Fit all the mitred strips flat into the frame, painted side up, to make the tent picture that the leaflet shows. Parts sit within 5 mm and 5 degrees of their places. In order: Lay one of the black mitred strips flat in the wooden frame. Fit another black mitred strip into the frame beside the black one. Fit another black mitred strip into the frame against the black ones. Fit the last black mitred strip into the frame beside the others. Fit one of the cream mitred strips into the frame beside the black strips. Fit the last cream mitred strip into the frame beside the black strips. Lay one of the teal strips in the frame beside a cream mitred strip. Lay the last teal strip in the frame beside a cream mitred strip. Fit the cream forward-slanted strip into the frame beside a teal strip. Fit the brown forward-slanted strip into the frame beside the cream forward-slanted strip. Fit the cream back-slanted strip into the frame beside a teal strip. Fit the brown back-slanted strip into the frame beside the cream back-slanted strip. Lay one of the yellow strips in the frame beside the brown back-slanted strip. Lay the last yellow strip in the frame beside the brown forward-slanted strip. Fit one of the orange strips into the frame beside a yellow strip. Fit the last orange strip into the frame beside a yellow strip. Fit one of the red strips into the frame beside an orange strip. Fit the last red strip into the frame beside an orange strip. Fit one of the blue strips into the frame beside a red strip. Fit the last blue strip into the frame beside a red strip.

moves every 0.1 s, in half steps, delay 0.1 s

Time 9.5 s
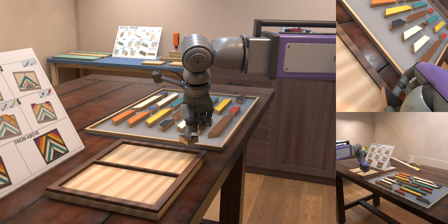C515 R514583482498597474506526596003t518530605i518563604m507532570r492529564l483531556e542528470

R476514406496446501500i501492497r500500498l501500501
R481514430494460500500
R487514449496472500500
R492508475496484501500
hold
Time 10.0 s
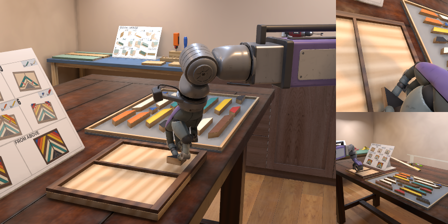C515 R508587459510596474465528589003t518530605i518563605m507532570r492529564l483531556e541530455

R501498502498500501500
hold
hold
R501508502496500501500
R500518500494498500500
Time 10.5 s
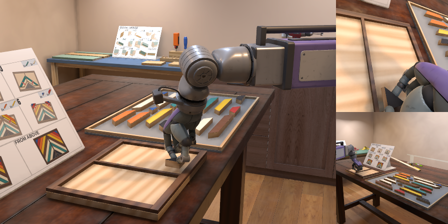C515 R508587458510596473462528588003t518530605i518563605m507532570r492529564l483531556e541531455

R500520500
R502514499t499509493
R503510497
R504504494
R504500494
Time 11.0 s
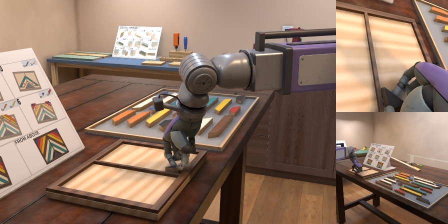C515 R508591457510595471462531587003t517530605i518563605m507532570r492529564l483531556e541534455

R505500496
hold
R502500499
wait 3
R503502501t500504497i501496498r500500499
Rt500500501i500500501r500500501l501500500
R503500501t500499500i500501500r499500500l500500499
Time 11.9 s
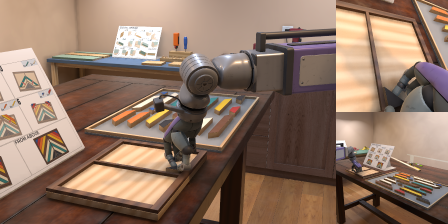C515 R508591457510595471462531587003t517530605i518564605m507532570r492529564l483531556e542534454

R503496501r500500499l499500500
R503490501t500498500i500501500r500500499l499500500
R503482501t500498500l500500501
R503474501t499495500i499505500m500500501r500500501l501500501
R501470504500502500500t499493500i499508500m500501508r500501506l501499505
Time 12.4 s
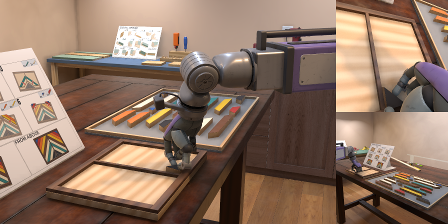C515 R508590456510595471462531587006t518528605i518566605m507532570r492529564l482531556e542533454

R505472518500506500500t499491501i499510500m500501511l500499508
R508478538500514500500t499494501i499507500m500503513l499500507
R516484563500522500500r499502507l500500506
R519488583503528501500m500503506r499502507l500502507
R526492606502536499500l500502506
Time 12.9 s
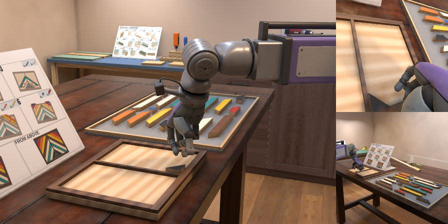C515 R510584463508595470470531590021t516519606i516576605m507535583r492530571l482530564e543528459

R531496623502544499500
R534498631504548499500r500500501l500501502
R534498633504550499500l500500502
R536498632504550499500
R536500632504548499500
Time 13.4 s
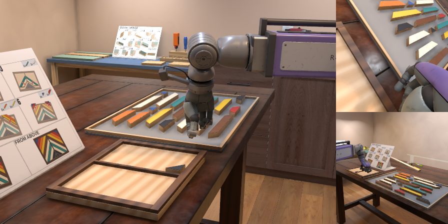C515 R517583492497596471504530595023t516519606i516577605m507536586r491531578l482532570e546527480

R537500629504548499500
R539500633504548499500
R541498632504550499500
R542500630506548498500
R543500627505548496500
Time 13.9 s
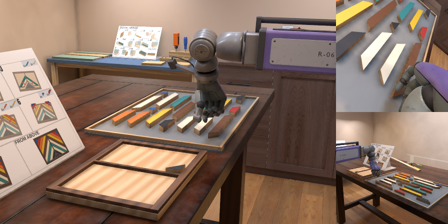C515 R526583525486596475543528586023t516519606i516577605m507536586r492531578l482532570e549527505

R544500629503548497500
R544498629503550497500
R544498629503550497500
R546500628503550497500
R547500627503548497500
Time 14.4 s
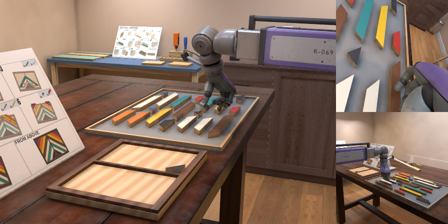C515 R537583556480597484575526561023t516519606i516577605m507536586r492531578l482532570e550528532

R549500627503548497500
R549498625503548497500
R549498625503548497500
R550498624501548497500
R552500623501548497500
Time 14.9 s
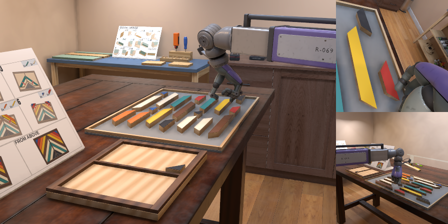C515 R549583588477597494594523525023t516519606i516577605m507536586r492531578l482532570e554528564

R554500623501548497500
R554504623501548497500
R553508619501546497500
R549514605501542497500
R542520585501536497500
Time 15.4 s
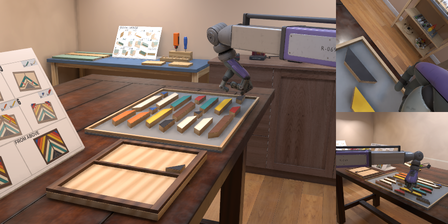C515 R563584619478598502596522485023t516519606i516577605m507536586r492531578l482532570e561529598

R533522562501526497500
R523518547502518499500
R511510524502510499500
R505502509
hold
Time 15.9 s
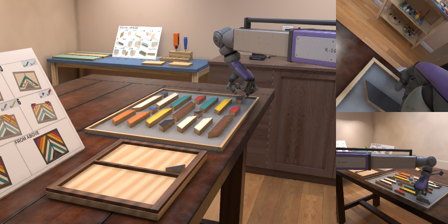C515 R570589635481598507591520464023t516519606i516577605m507536586r492531578l482532570e566533616

hold
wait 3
R499498496
hold
hold
hold
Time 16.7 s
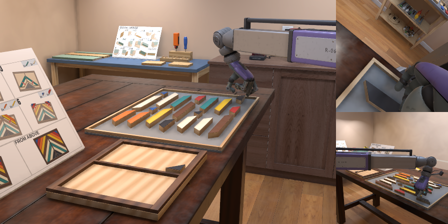C515 R570589635481598507591520464023t516519606i516577605m507536586r492531578l482532570e565533616

R503506503500498500500t500501500i500498500
R505514507500494500500t501504498i501495500
R503520507500494500500i501495500
R502520506500496500500t501504499i501495500
R503516501t501505500i501495500
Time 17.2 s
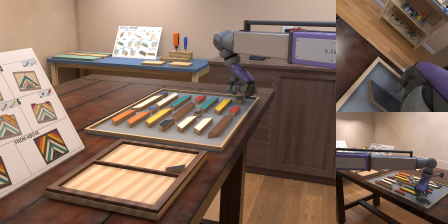C515 R570592636481598507592520467017t517522604i517572605m507536586r492531578l482532570e566535616

R503510501501498502500i500495500
R502504499t500503500i500495500
Rt500502499i500495499
Rt500502499i501495499
Rt500503500i501495499
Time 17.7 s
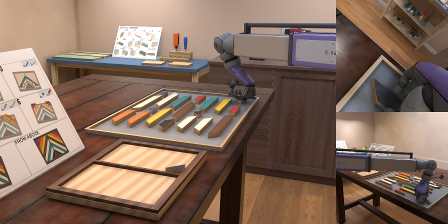C515 R571594636480598507592521468008t517527604i518565605m507536586r492531578l482532570e566538617

Rt500501500i500499500
Rt500502499i500497499r500500499l500500499
R499490498t500505498i501494497m500498496r500499496l501500497
R499482498t501507497i502492496l502499496
R500472500m500498496r500499496
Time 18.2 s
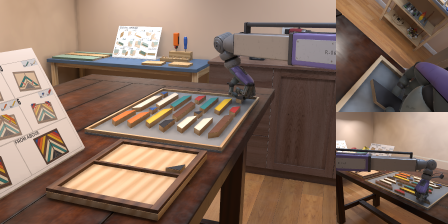C515 R571593636480598507592521468006t517529604i518563605m507535584r492531576l482532568e566537616

R501468497t501509496i502491496m500498496r500499496l502500496
R496466484500494500500i501491496m500498496r500499496l501499496
R486466465500486500500t500509495m500499496r500499496
R478470444500478500500m500499496r500499496l501499496
R471478425500472500500m500499496r500499496
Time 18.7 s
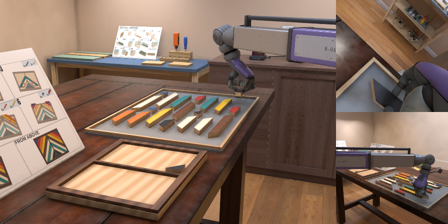C515 R569585632480598505594521474004t518529606i518562604m507533578r492529572l483530563e565531613

R460488404501464502500m500499496r500499496l501500497
R455492389501458502500m500499496r500499496
R452496381501454502500
R450498378498452501500m500500497r500500496l500501499
R450498378499452503500
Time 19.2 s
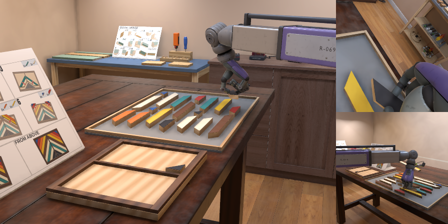C515 R558583606478598499597522507003t518529606i518562604m507531573r492528567l484530559e559528585

R453498379499452503500
R453498379499452503500m500501498r500500497l500500499
R453498379498454501500
R453498379499454503500
R455498378497454503500
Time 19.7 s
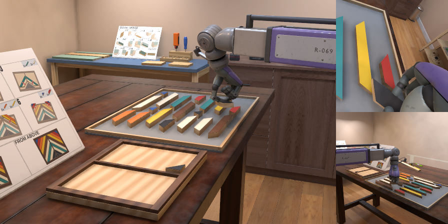C515 R545583576480597490586522546003t518529606i518562604m507533570r492528564l483531556e554528553

R455500380496452501500
R454500381496452501500t499509494i501492497
R454498381497454503500
R455498378497454503500
R457498377496454501500
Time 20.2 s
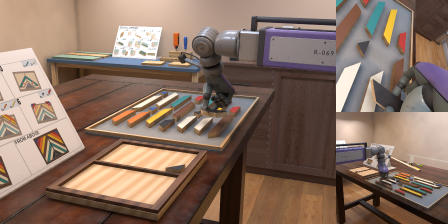C515 R534583548484597482563524573003t518529606i518563605m507533570r492528564l483531556e550528523

R455500378496452501500
R455498378496452501500
R455498380496452501500
R457498377496454501500
R457500377496454501500
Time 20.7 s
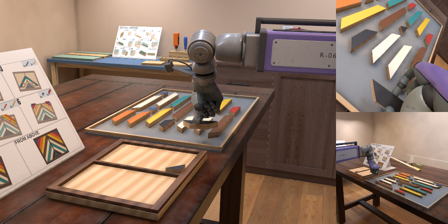C515 R523583517492597476529525592003t517530605i518563605m507533570r492528564l483531556e547528498

R457500377496452501500
R456500376496452501500
R456500376496452501500
R458502381496454501500
R462506392496460501500
